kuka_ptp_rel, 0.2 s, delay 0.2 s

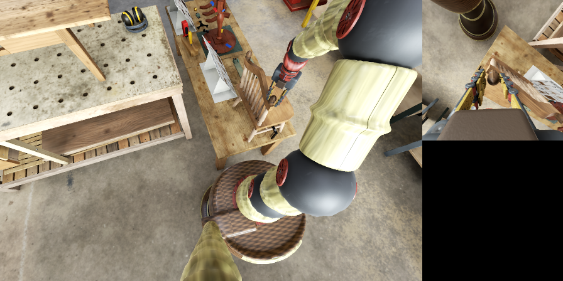R joints 28 1 32 107 0 40 -160, 436 -216 519, -1 0 -100, 74 67 0, 36. Torso joints 330. Base. Camera 30 176 1236, 35 -8 -93, -23 -97 0

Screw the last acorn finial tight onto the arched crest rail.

PTP_REL {A1 0.04, A2 -0.05, A3 0.00, A4 0.05, A5 0.02, A6 -0.02, A7 -0.05}
GRIP(0.0)
